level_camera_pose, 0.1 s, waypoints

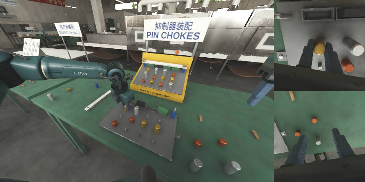R 360 171 187, 0 100 0, 92 0 -39, 50. L -56 340 349, 11 99 13, 76 0 -65, 21. Base. Head 6 34. Camera 1225, 0 57 82, 100 0 0
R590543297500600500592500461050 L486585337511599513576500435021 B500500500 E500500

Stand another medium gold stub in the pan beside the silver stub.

L486585337511599512575500434032 E505499
